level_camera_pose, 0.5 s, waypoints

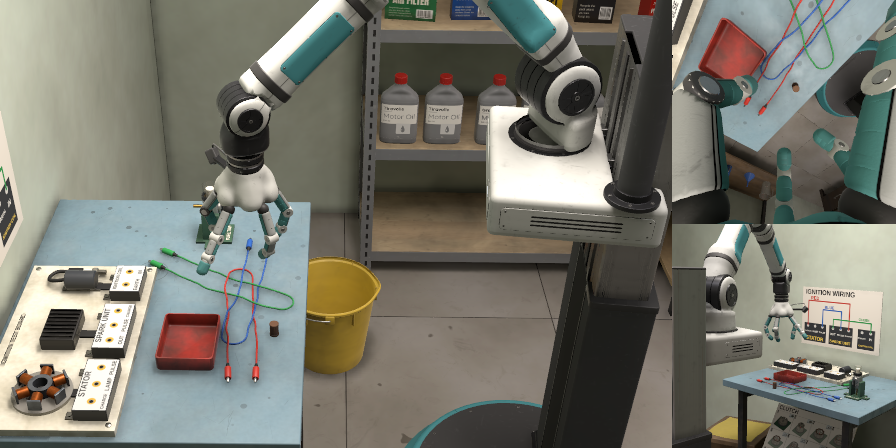R -136 933 1300, -1 100 3, 96 2 -26, 77, tips 0 -54 147, 113 -37 129, 25 34 144, -25 34 144, -113 -37 129. Base. Camera 1145, 1 57 82, 100 -1 0
R466733575499600503596502474077t500500500i500500500m500500500r500500500l500500500 B500500500

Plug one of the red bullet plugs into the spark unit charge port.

R457739548492600500599508506038t500521488m488483489r512482489
